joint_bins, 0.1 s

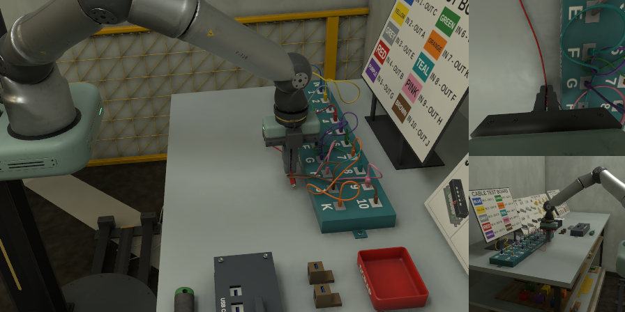R joints 48 58 47 91 -48 54 -76, 585 -161 31, 0 3 -100, 100 3 0, 2. Torso joints 565. Camera 432 -1041 656, 3 83 -55, 100 -7 -5

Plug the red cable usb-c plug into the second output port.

134 134 134 121 138 135 117 9 128
